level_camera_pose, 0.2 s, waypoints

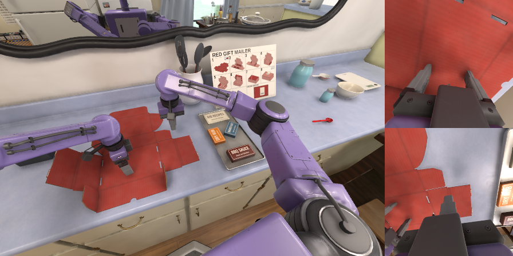R -85 462 453, -1 100 -1, 95 1 31, 0. L -270 536 317, 0 100 0, 47 0 -88, 83. Base. Camera 551, 0 72 69, 100 0 0
R479616363499600499595501531000 L433634329500600500547500412083 B500500500

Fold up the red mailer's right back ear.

R479630371500600500595500531000 L433638329500600499547499412084
